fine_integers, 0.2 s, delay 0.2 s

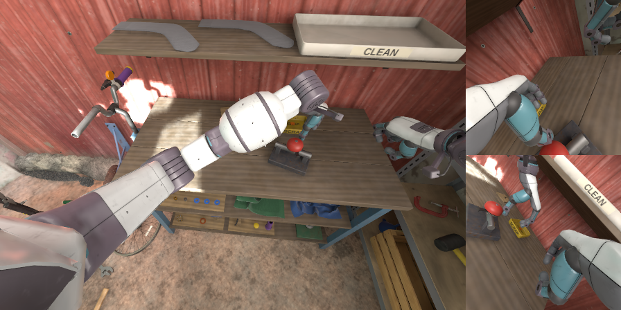R 725 -334 957, 35 -6 -94, 76 60 25, 9, tips 24 37 133, 26 79 136, 8 54 92. L 772 -101 914, -1 0 -100, -93 36 1, 62, tips 19 -18 153, 33 -100 155, 9 -100 155. Base. Camera 187 20 1439, 58 18 -79, 29 -96 0
72537,-33424,95694,12679,24882,1538,891,2407,3734,13325,2598,7898,13588,843,5434,9244,77187,-10141,91430,17750,-25833,-105,6179,1936,-1775,15303,3342,-9970,15467,927,-10019,15474,0,0,0

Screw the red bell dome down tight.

72440,-33328,95760,12670,24878,1543,895,2412,3741,13325,2593,7890,13579,842,5441,9263,70422,-8740,91378,18792,-25177,-65,6418,2130,-1483,15294,3338,-9951,15466,931,-10012,15474,0,13,0
